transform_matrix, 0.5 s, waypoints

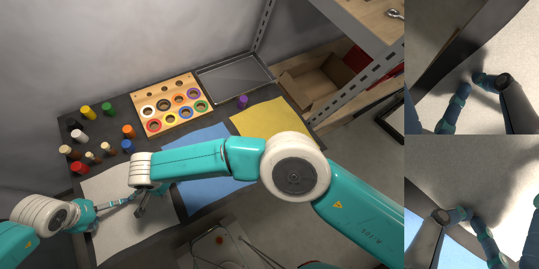R 484 65 13, 1 0 -100, 100 -8 1, 1, tips 0 -8 123, 96 0 109, 0 7 123, -96 0 109. L 500 271 13, 1 -1 -100, 100 -8 1, 5, tips 0 9 124, 96 0 108, 0 -9 124, -96 0 108. Base. Camera 345 18 642, 33 -23 -91, -50 -87 4
right matrix: 0.080 0.997 0.012 0.484 0.997 -0.080 0.004 0.065 0.005 0.011 -1.000 0.013; gripper: 0.001; thumb: 0.000 -0.008 0.123; index: 0.096 0.000 0.109; middle: 0.000 0.007 0.123; ring: -0.096 0.000 0.109
left matrix: 0.083 0.997 0.008 0.500 0.997 -0.083 -0.010 0.271 -0.010 0.009 -1.000 0.013; gripper: 0.005; thumb: 0.000 0.009 0.124; index: 0.096 0.000 0.108; middle: 0.000 -0.009 0.124; ring: -0.096 0.000 0.108
base: 0.000 0.000 0.000

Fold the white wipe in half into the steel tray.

right matrix: 0.072 0.997 0.004 0.483 0.997 -0.072 0.008 0.065 0.008 0.004 -1.000 0.019; gripper: 0.087; thumb: 0.000 -0.052 0.123; middle: 0.000 0.051 0.123
left matrix: 0.079 0.997 -0.003 0.499 0.997 -0.079 -0.005 0.272 -0.005 -0.003 -1.000 0.015; gripper: 0.095; thumb: 0.000 0.054 0.122; middle: 0.000 -0.054 0.122
